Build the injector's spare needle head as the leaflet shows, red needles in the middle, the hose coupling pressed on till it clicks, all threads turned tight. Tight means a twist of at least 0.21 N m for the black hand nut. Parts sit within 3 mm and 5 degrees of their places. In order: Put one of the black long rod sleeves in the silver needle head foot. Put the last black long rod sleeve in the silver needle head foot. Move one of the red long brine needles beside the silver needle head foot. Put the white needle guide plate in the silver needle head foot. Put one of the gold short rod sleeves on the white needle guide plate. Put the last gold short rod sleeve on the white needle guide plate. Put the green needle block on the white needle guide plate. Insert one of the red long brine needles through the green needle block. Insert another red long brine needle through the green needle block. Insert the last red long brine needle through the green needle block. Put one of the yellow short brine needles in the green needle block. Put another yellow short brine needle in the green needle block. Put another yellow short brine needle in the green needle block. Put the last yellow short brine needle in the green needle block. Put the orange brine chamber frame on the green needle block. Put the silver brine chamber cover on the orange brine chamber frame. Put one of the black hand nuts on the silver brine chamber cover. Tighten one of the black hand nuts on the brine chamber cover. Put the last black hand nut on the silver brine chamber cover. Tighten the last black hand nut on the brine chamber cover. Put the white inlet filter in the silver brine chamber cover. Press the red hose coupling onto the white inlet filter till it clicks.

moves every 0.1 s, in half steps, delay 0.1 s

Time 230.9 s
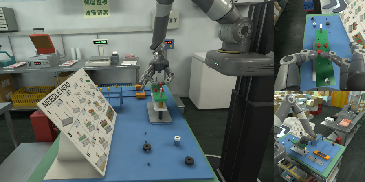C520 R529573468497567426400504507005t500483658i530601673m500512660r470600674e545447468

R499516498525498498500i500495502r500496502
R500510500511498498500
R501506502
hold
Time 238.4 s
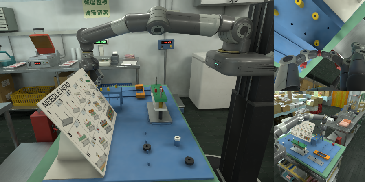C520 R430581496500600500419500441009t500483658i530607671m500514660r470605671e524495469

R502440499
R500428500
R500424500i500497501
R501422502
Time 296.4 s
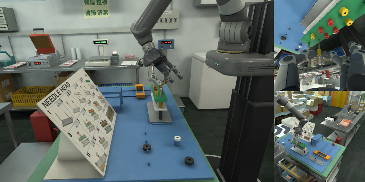C520 R530567450537588470570495572009t500482658i530600674m500514660r470601674e569435441

R501546502
R500532500
R500518500500500500500
R500508500
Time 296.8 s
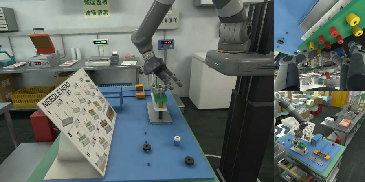C520 R531576450537588470569496572009t500482658i530600674m500514660r470601674e562441438

hold
hold
hold
Rt500501500m500497499
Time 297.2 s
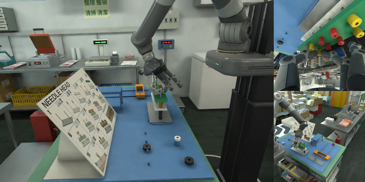C520 R531577450537588470569496572009t500482658i530600674m500514660r470601674e562442438

Rt500501500m500499500
Rt500498500m500501500
Rt500497500m500503500
hold
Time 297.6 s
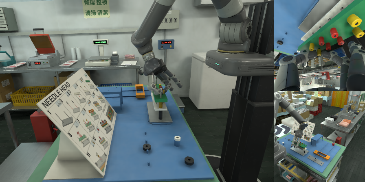C520 R531577450537588470569496572011t500481658i530600674m500516661r470601674e562442438

hold
Ri500510494r500510494
Ri500516490r500516490
Ri500516489r500516489
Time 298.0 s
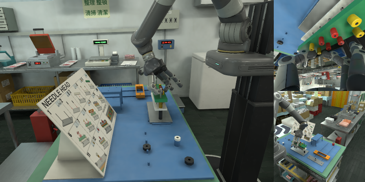C520 R531577450537588470569496572015t500479658i530605671m500517661r470606671e562442438

Ri500513490r500513490
Ri500509492r500509493
Ri500507495r500506495
R500494500
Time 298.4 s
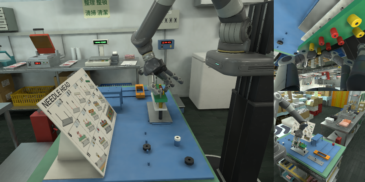C520 R531577450537588470569496572015t500479658i530621659m500517661r470623659e562442438

R500484500
R500466500r500501499
R501444502
R501430502t500501500i500501500
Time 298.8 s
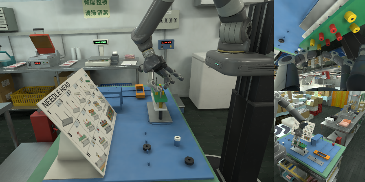C520 R530571449536588470569496572015t500479658i530624657m500517661r470624657e564439439

R500428500
R500440500
R498456501
R500474500
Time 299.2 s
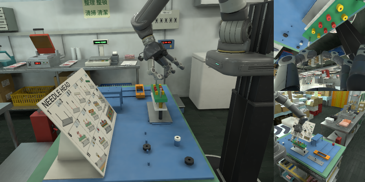C520 R531557450536588470570496572014t500480658i530624658m500518661r470625657e573430444

hold
hold
hold
hold
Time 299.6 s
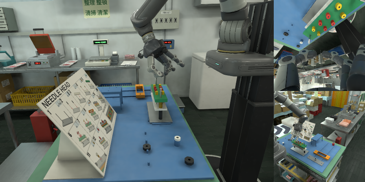C520 R531555450536588470569496572014t500480658i530624658m500518661r470625657e575429445

Rt500497503i500499500m500503502r500498501
Rt500482515i500492507m500518513r500491508
Rt500458521i500483512m500545520r500479514
Rt500440516i500476515m500559515r500472518
Rt500448505m500551503r500477513
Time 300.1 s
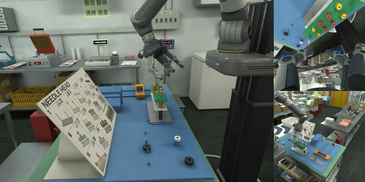C520 R531555450537588470569496572051t500464672i530614666m500538675r470616664e575429445

Rm500529497r500485507
Rt500482495m500513497
Ri500504497r500497501
Ri500505497
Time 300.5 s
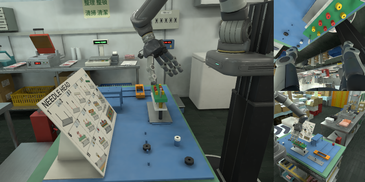C520 R531555450537588470569496572152t500412677i530590680m500588679r470591678e575429445

R497500509500502500500t500506499i500493497m500491500r500491500
R491500526502506503500t500512500i500490497m500488500r500487500
R483500554506512506500t500512500m500489500r500488500e493502507
R474498587507518507500t500509500i500495498m500490500r500489500e486504514
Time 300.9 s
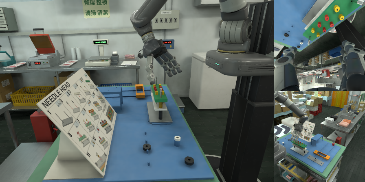C520 R530555452535589470571496570143t500415676i530580681m500581679r470582678e575429446

R466498607509522511500t500507500i500491499m500489500r500488500e478506522
R463500617512524511500t500506500i500489500m500489500r500488500
R462500619514524510500t500506500i500489500m500490500r500488500
R462500619516524509500t500507500i500489500m500489500r500488500
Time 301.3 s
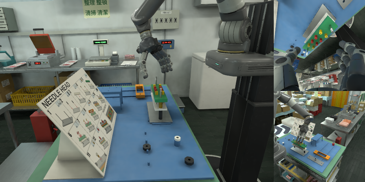C520 R522555474524593471581497558119t500425677i530570678m500568679r470567678e570430450

R460500620516524509500t500508499i500489500m500489500r500488500
R462502619516524509500t500508499i500489500m500489500r500488500
R464514615516526509500t500509500i500488500m500489500r500488500
R466530604516526509500t500509500i500488500m500489500r500495500e450538519
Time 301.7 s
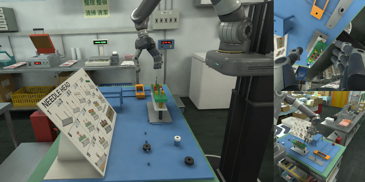C520 R514555500514596477591497542098t500434676i530557678m500555678r470553678e561434457

R469550593517524508500t500510500i500490500m500495500r500495500
R471570582517524508500t500511500i500495500m500495500r500496500
R474584573517524508500t500511500i500497500
R477594566518524505500t500511500
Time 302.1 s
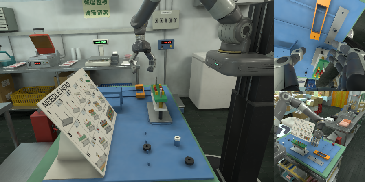C520 R507566522505599486597498523079t500444676i530545678m500546679r470545678e549444462

R480592557517522503500t500501500i500497500m500497500r500497500
R484580544513518506500t500502500i500499500m500499500r500499500
R490556531511512505500t500502500i500499500m500499500r500499500
R493536519508508504500t500506499i500498499m500498499r500498499
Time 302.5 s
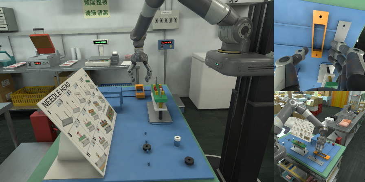C520 R502585535501600496600499507068t500451676i530543678m500543679r470542678e538458466

R494520509t500501500i500500499m500500499r500501500
R497508502503502501500t500502500i500501500m500501500
hold
Rt500501500
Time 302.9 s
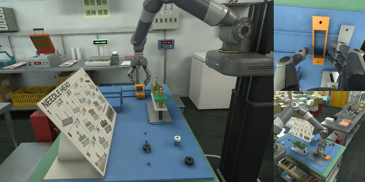C520 R501590538500600500600500503065t500454676i530542678m500542678r470542678e535462467

R502500499
hold
hold
hold
R500510500
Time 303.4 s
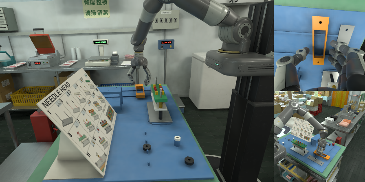C520 R501590538500600500600500503065t500455676i530543678m500543678r470543678e536462466

R502522499
R501538497
R501550497
R502548499
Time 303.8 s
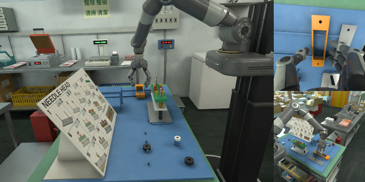C520 R502595538500600500600500503065t500455676i530543678m500543678r470543678e534465467

R503536501
R502524499
R502514499
R500506500
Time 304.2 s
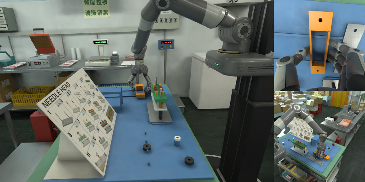C520 R502603538500600500600500503065t500455676i530543678m500543678r470543678e531470469

hold
hold
hold
Rt500505500i500495500m500495500r500495500
hold
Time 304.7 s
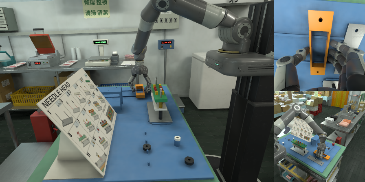C520 R502604538500600500600500503065t500455676i530543678m500543678r470543678e531470469

Rt500505500i500495500m500495500r500495500
Rt500501500i500495500m500495500r500495500
Ri500495500m500495500r500495500
Rt500501500i500499500m500499500r500499500
Rt500509498i500498499m500497499r500498499
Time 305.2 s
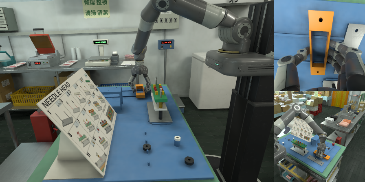C520 R502604538500600500600500503056t500458676i530537678m500537678r470537678e531470469

Rt500517496i500495498m500494498r500494498
Rt500522494i500491498m500490498r500490498
Rt500520495i500490498m500490498
Rt500520495m500489498r500489498
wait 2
R500496500
R500488500
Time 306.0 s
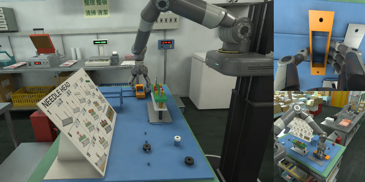C520 R502604538500600500600500503053t500461675i530537678m500536678r470536678e531470469

R502464496
R505440489e519464475
R512412475
R519392461
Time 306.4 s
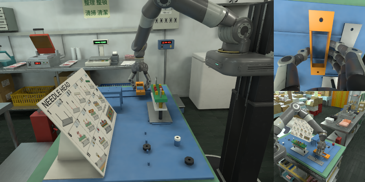C520 R502597537500600500600500503053t500461675i530537678m500536678r470536678e534465466

R524382453
R524382450
R527390443
R531402436
